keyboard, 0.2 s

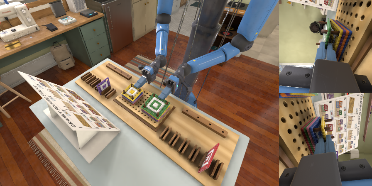R -24 549 506, -63 17 -75, -11 -99 -13, 6. L 103 549 426, -64 17 -75, 11 99 13, 6. Base. Camera 634, -2 77 64, 100 2 0

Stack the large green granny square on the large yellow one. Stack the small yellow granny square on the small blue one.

R> z10 L> z15
